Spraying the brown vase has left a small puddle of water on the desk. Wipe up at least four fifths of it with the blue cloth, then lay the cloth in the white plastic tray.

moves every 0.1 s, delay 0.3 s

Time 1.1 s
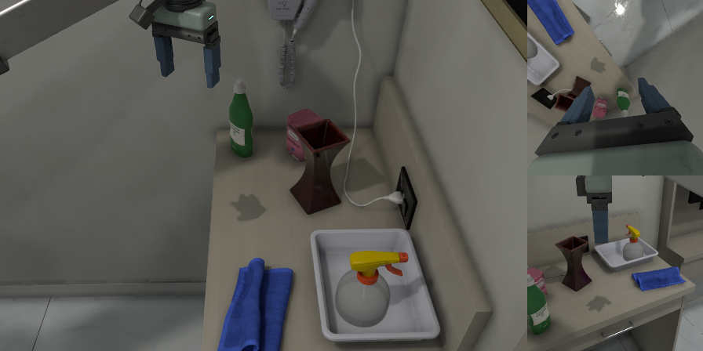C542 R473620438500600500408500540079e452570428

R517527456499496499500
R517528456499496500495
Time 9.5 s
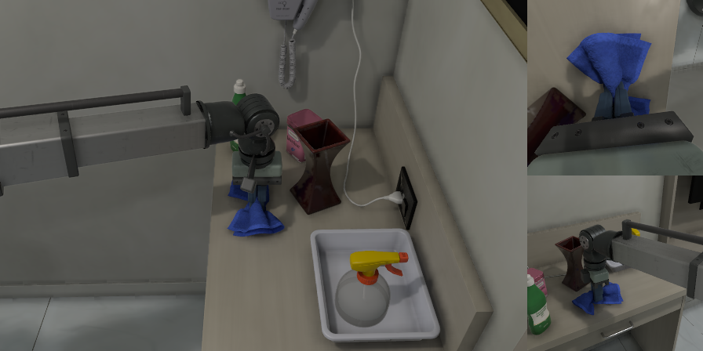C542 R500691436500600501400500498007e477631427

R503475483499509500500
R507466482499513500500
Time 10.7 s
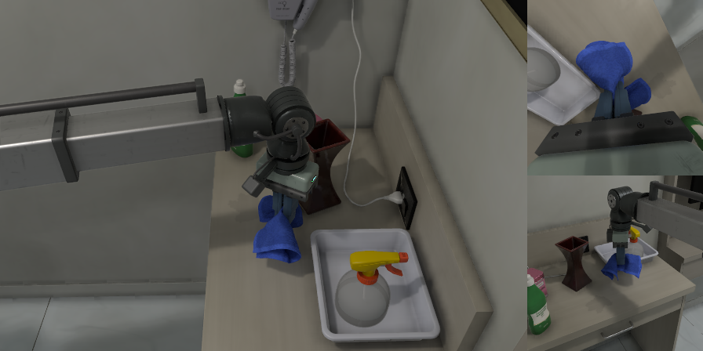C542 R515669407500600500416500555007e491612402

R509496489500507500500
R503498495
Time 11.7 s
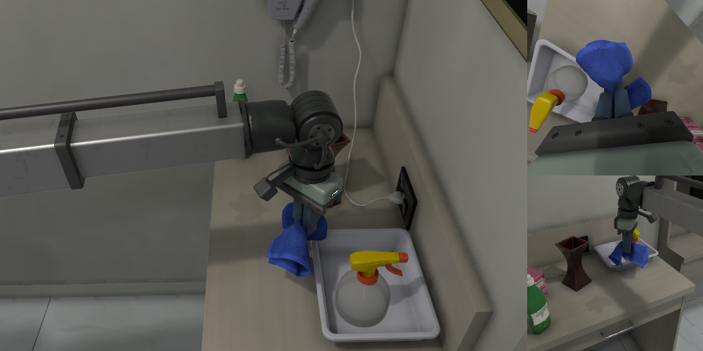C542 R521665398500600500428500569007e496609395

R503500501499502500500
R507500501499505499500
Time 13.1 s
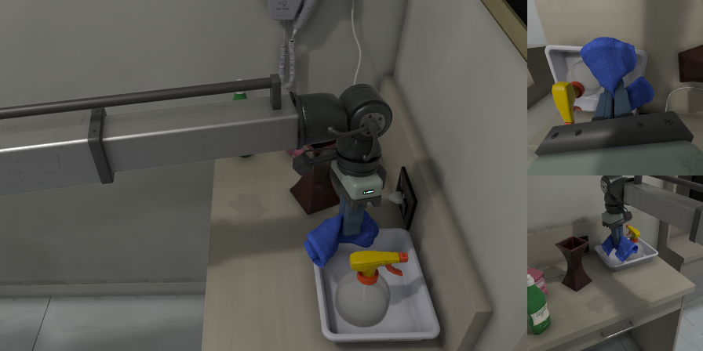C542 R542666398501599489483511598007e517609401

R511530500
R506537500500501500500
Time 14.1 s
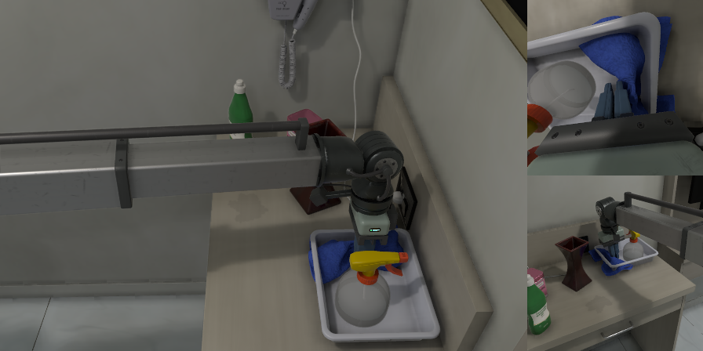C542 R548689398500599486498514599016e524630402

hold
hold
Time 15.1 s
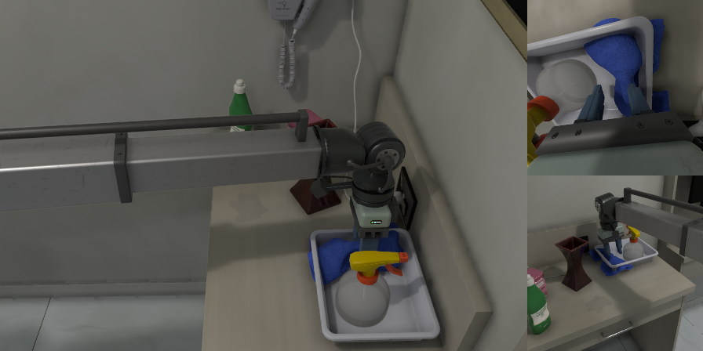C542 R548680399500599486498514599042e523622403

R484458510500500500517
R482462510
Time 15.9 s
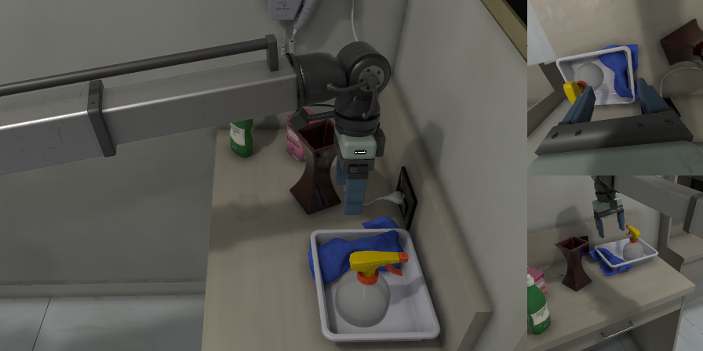C542 R538652406501599486498514599075e514597408

hold
R503505499500500500465
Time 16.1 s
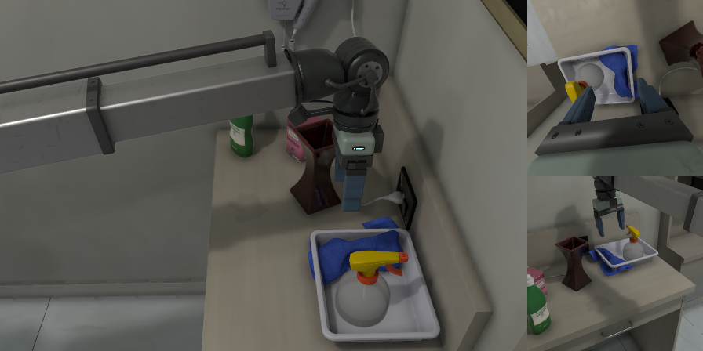C542 R538651406501599486498514599075e513597409

R506511498
R511520496
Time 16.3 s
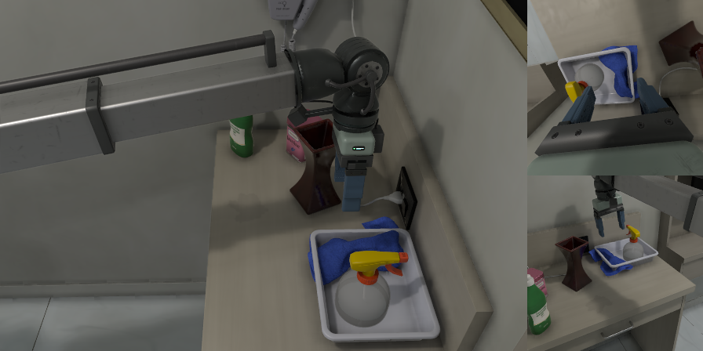C542 R538651406501599486498514599075e513597409

R516528494
R520534492
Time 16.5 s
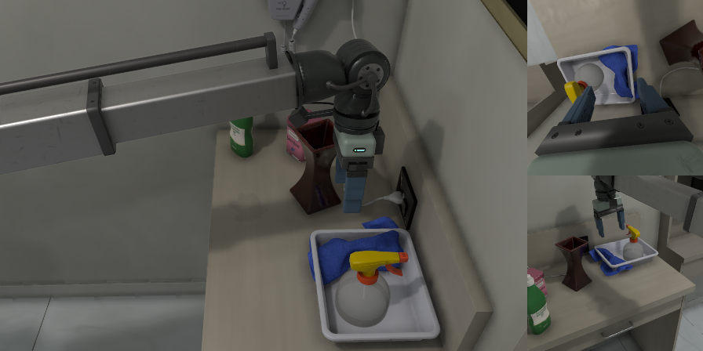C542 R539654405501599486498514599075e515599408

R520536492
R518536493500500500500
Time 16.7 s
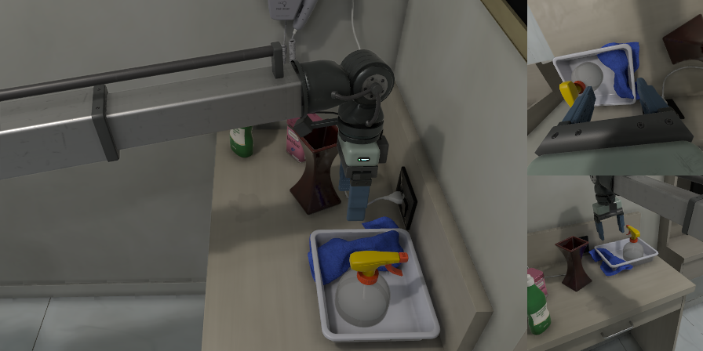C542 R542659404501599486498514599067e518604407

R514535496
R508530499
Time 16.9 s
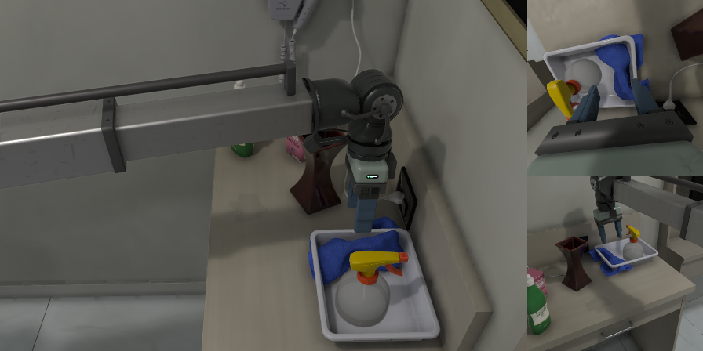C542 R546665403500599486498514599053e520607406

R503527501
R500521501
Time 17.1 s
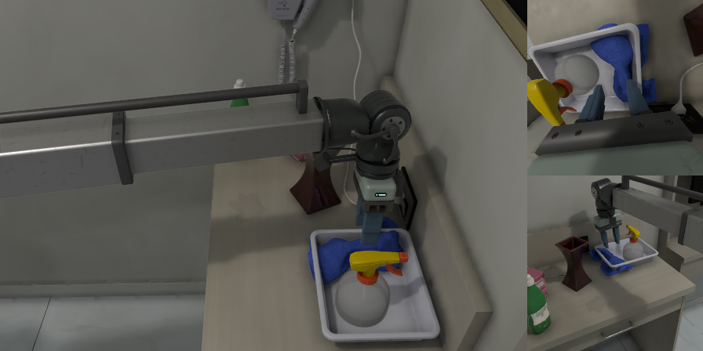C542 R550674401500599486498514599040e525617405

R500519500
R500514500
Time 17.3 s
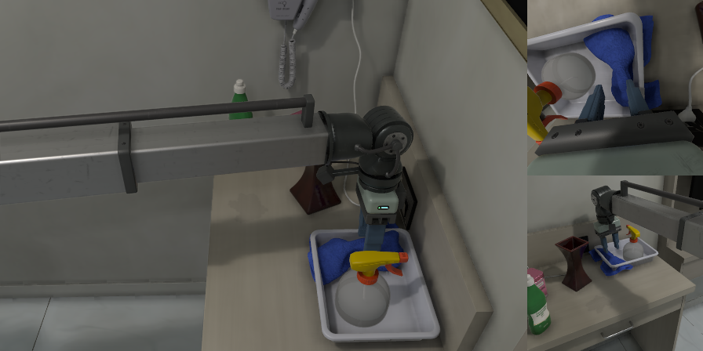C542 R551679401500599486498514599040e526620405

R500511500
R500506500
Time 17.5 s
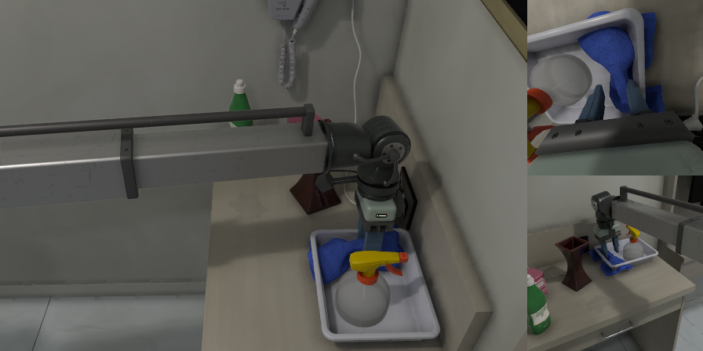C542 R551684401500599486498514599040e526625405

R500503500
R500501500500500500490
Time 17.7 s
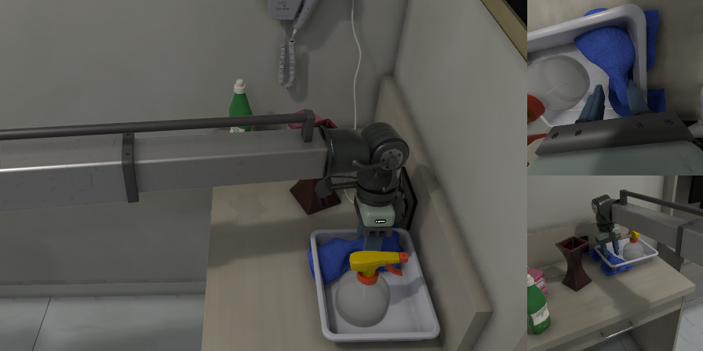C542 R551687401500599486498514599040e526628405

R500500500500500500490
R500500500500500500490
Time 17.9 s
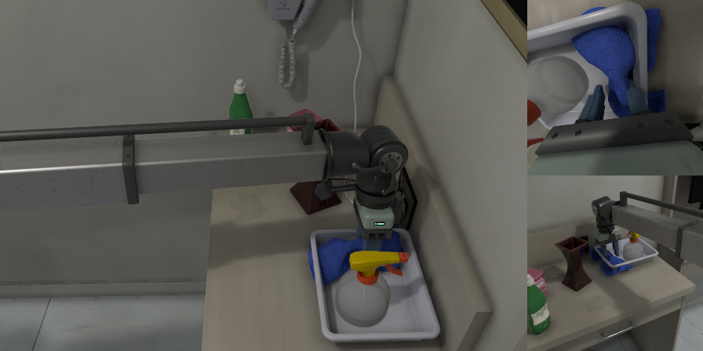C542 R551688401500599486498514599040e526629405

hold
R500500500500500500490
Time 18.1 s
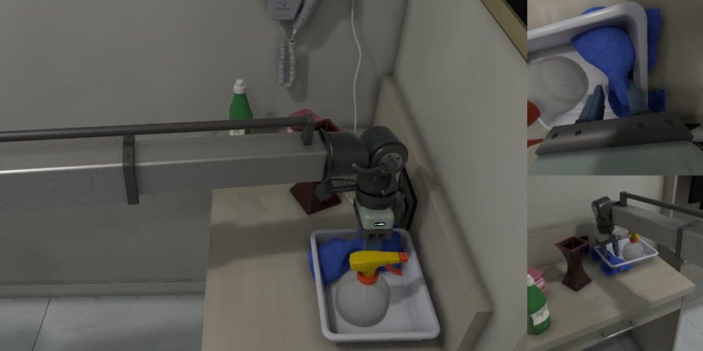C542 R551688401500599486498514599040e526629405

R500500500500500500470
hold
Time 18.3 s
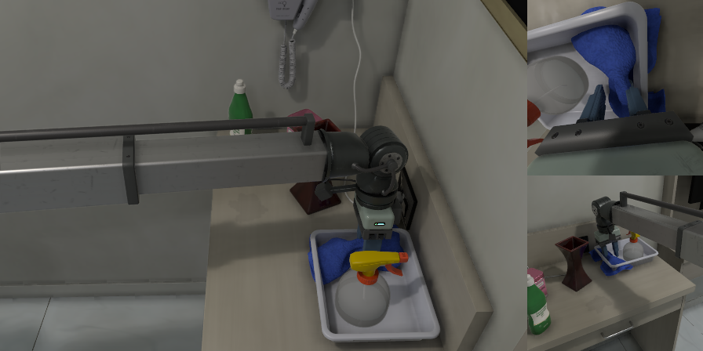C542 R551688401500599486498514599033e526629405

hold
hold
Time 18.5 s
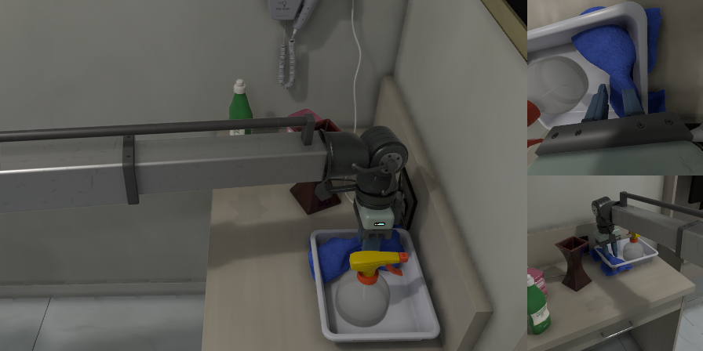C542 R551688401500599486498514599018e526629405

hold
hold
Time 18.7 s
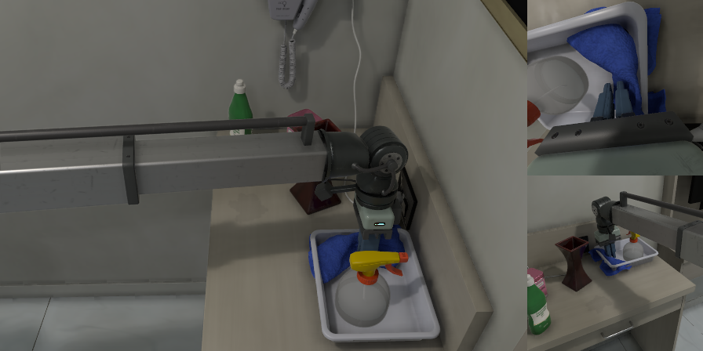C542 R551688401500599486498514599007e526629405

hold
hold
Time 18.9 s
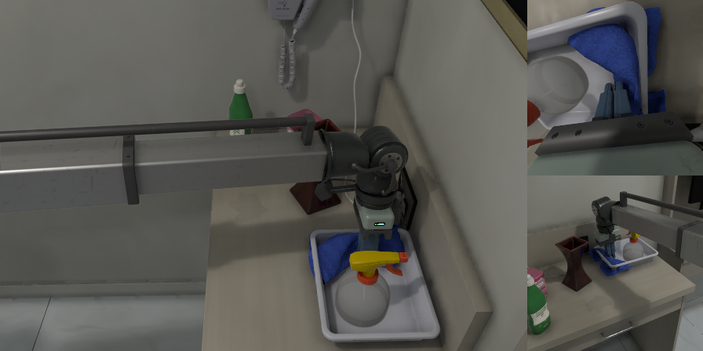C542 R551688401500599486498514599006e526629405

hold
hold
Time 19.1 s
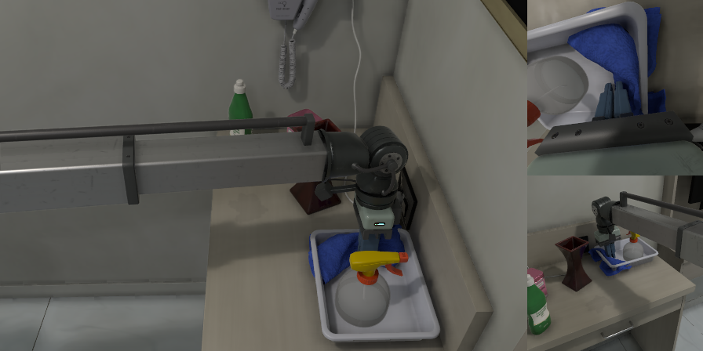C542 R551688401500599486498514599006e526629405

hold
hold
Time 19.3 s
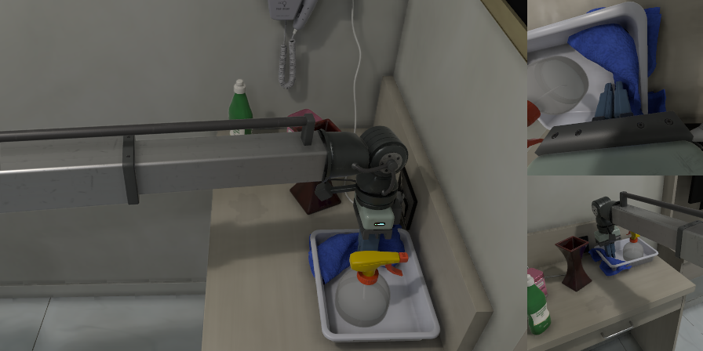C542 R551688401500599486498514599006e526629405

hold
hold
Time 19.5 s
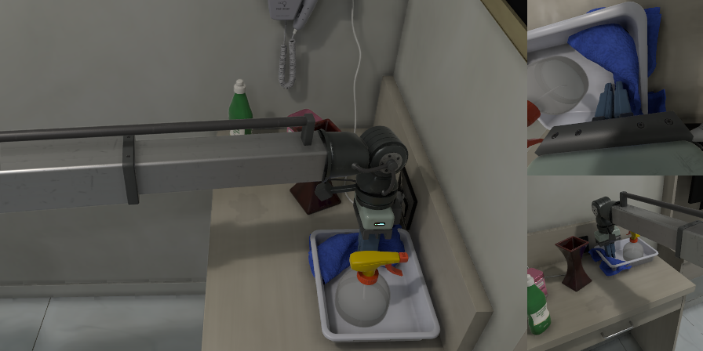C542 R551688401500599486498514599006e526629405

R500494500
R500487500
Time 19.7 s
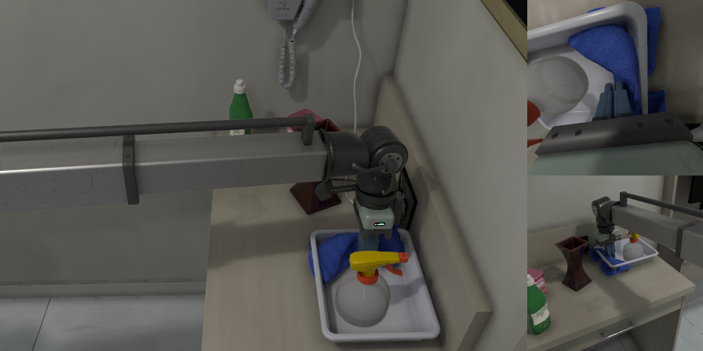C542 R551688401500599486498514599006e526629405

R500479500
R501473498
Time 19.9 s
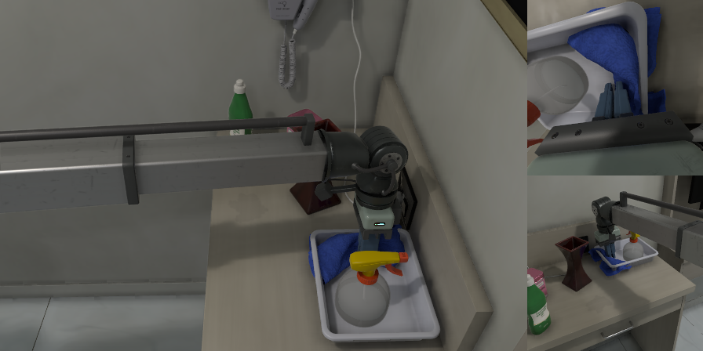C542 R551687401500599486498514599006e526628405

R502470495497504500500
R503473492494508501500
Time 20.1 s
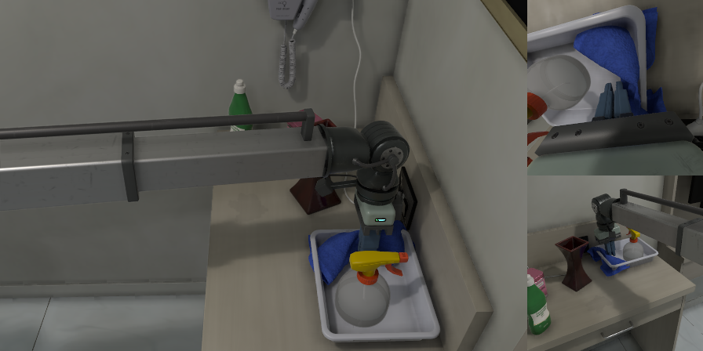C542 R551683401500599486498514599006e526625405

R504476490492510501500
R505478489492510501500
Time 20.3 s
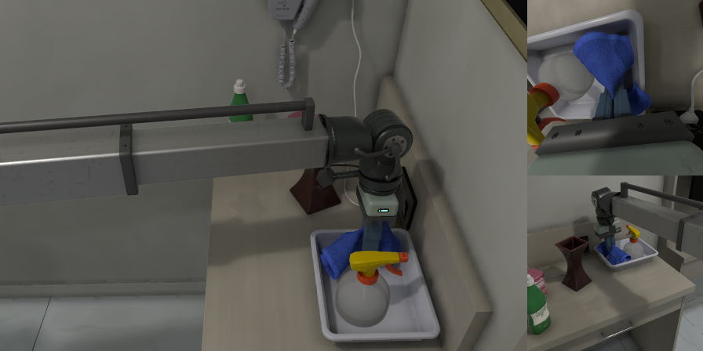C542 R551676400500599485500515599006e526619405

R504484491494508500500
R502490494496505500500
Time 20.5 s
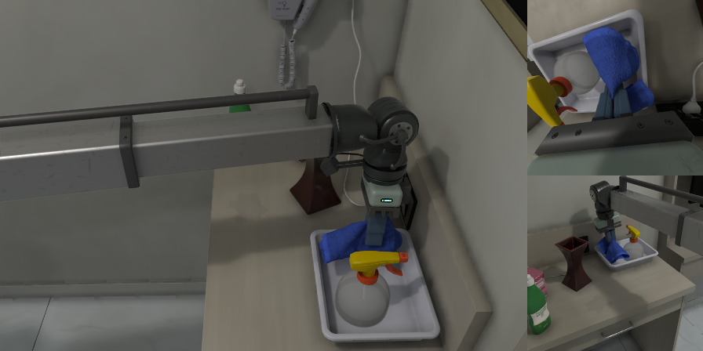C542 R552671398498598479507521598006e529615406

R501495497
hold
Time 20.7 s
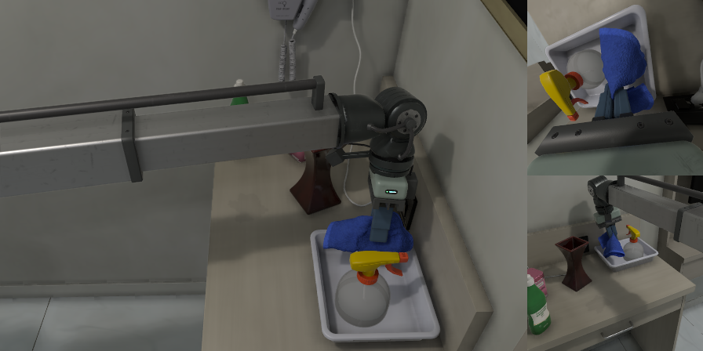C542 R553667396496597475513525596006e530612406

R500500500499500500500
hold
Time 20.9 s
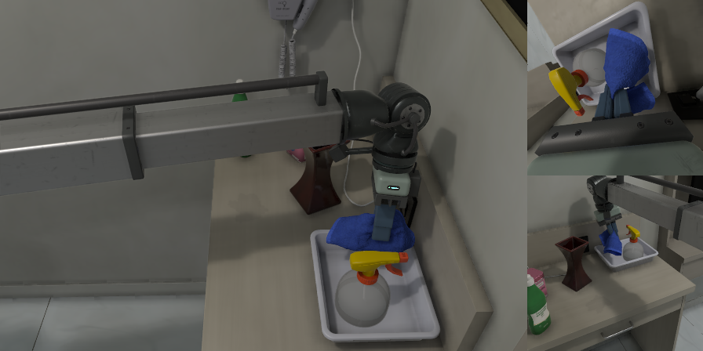C542 R553666395496596473515527595006e531611406

hold
hold
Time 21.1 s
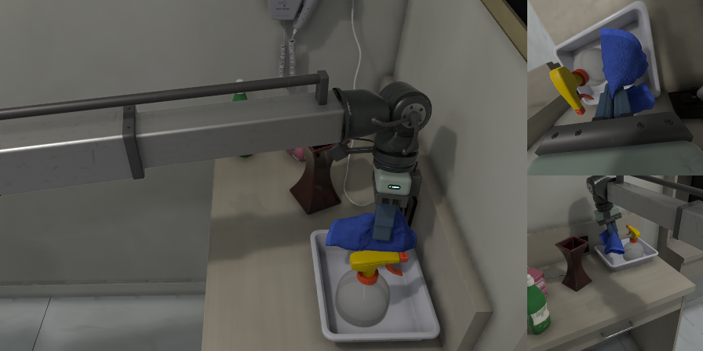C542 R553666395496596473515527595006e531611406

hold
hold
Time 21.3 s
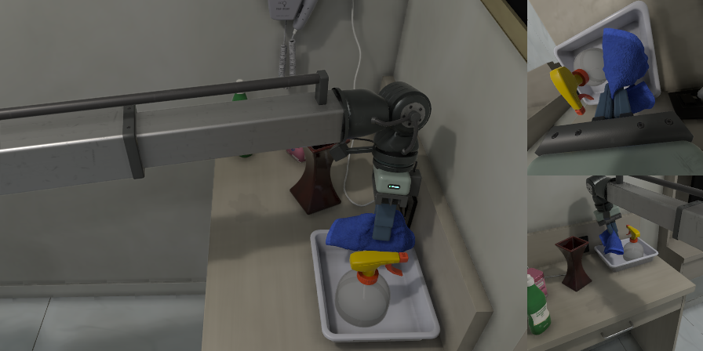C542 R553666395496596473515528595006e531611407

hold
hold
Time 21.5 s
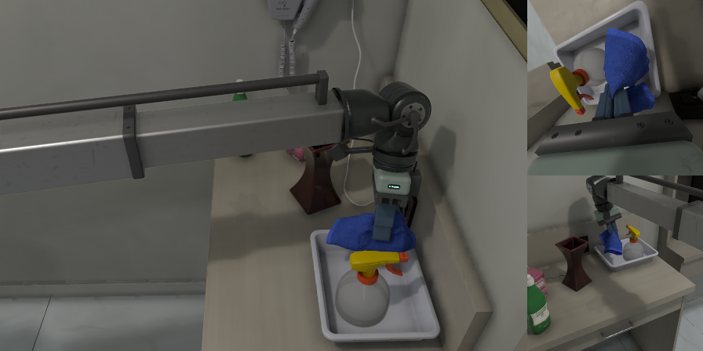C542 R553666395496596473515528595006e531611407

hold
hold
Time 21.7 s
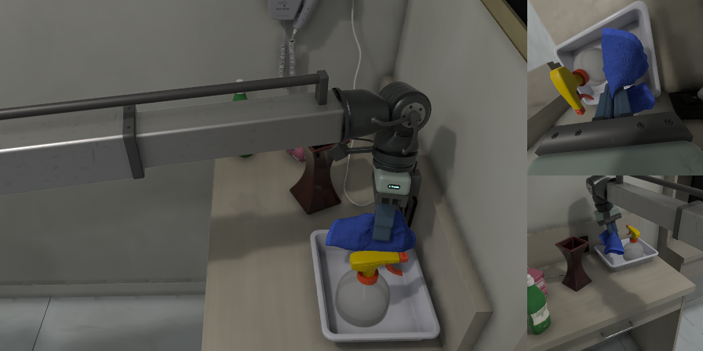C542 R553666395496596473515528595006e531611407

hold
hold
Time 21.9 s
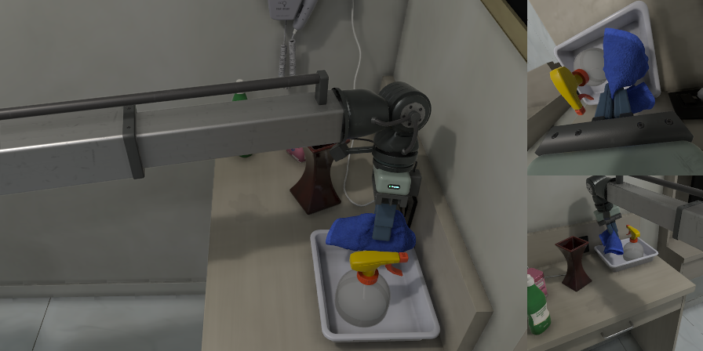C542 R553666395496596473515528595006e531611407

hold
hold
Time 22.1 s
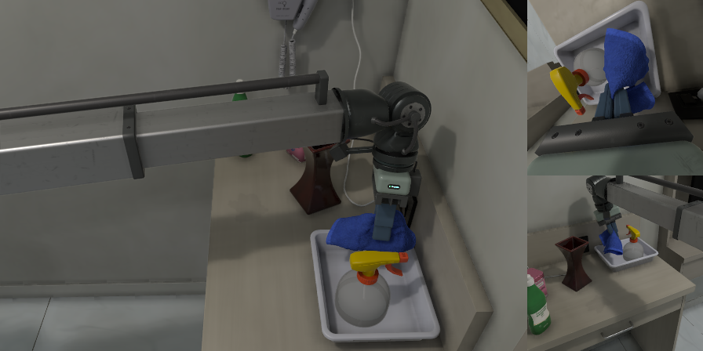C542 R553666395496596473515528595006e531611407

hold
hold
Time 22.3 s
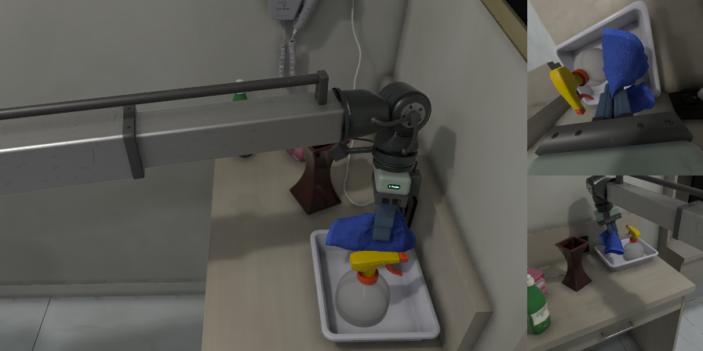C542 R553666395496596473515528595006e531611407

hold
hold
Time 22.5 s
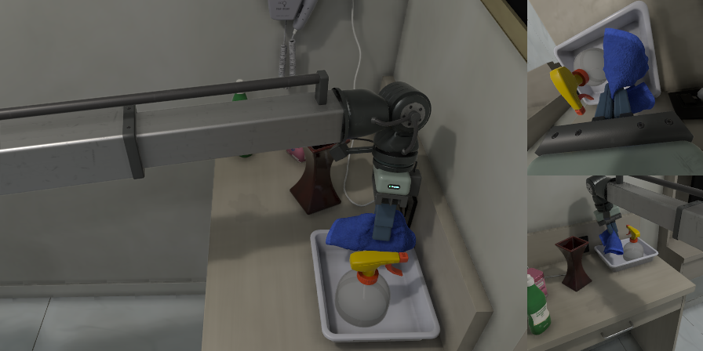C542 R553666395496596473515528595006e531611407

hold
hold
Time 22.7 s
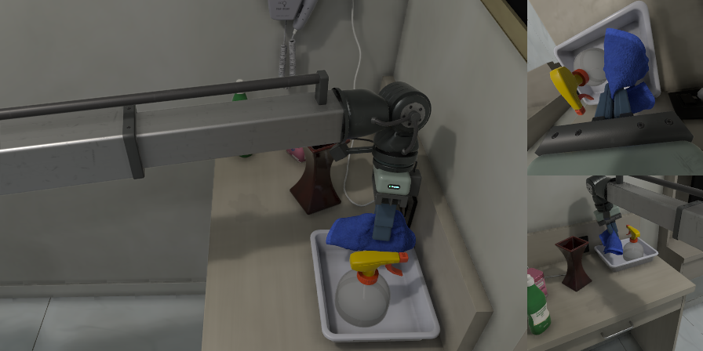C542 R553666395496596473515528595006e531611407

R500505500
R500511499
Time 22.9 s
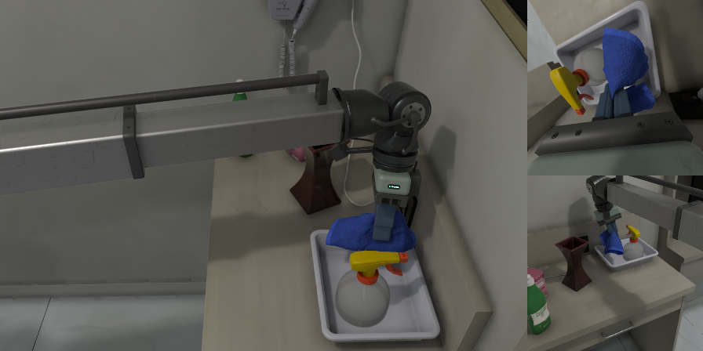C542 R553666395496596473515528595006e531611407

R499520499
R499527499
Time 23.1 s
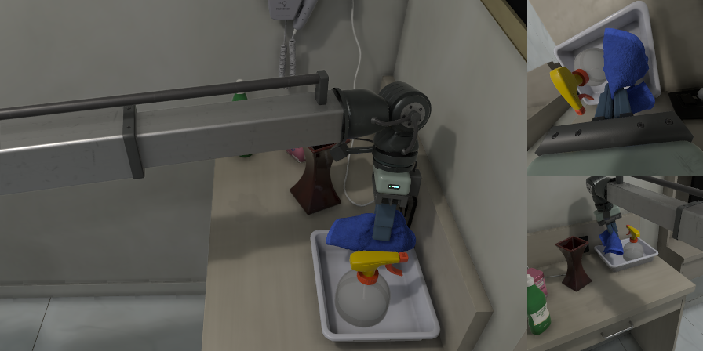C542 R553667395496596473515528595006e531612407

R499530499
R499527498
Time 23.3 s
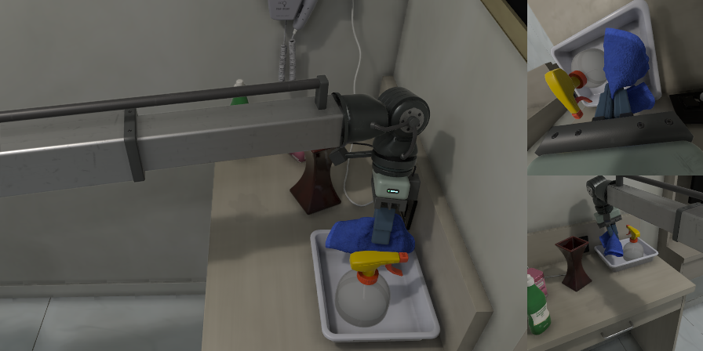C542 R553669395496596473515528595006e531613407

R500522499
R500518500
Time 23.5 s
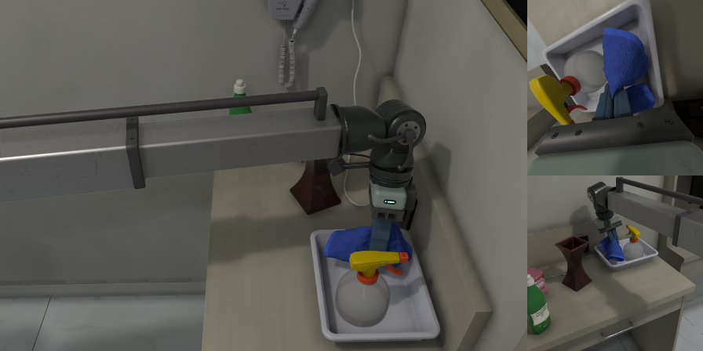C542 R553677395496596472515528595006e531621406

R500513500
R500510500500500500513
